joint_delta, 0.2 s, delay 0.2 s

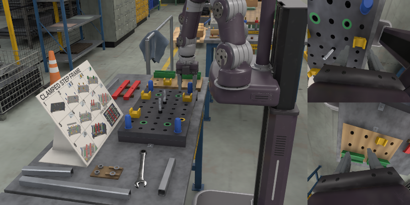R joints 36 11 23 121 0 25 30, 298 -361 136, -1 0 -100, 91 42 0, 50. L joints -50 14 31 115 1 20 138, 253 -44 99, 0 -1 -100, -100 3 0, 55. Torso joints 722. Base. Camera 87 1341 643, 21 -89 -40, -98 -21 -3

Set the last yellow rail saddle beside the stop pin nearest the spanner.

R411613511399507472745505 L627377516635494477293500
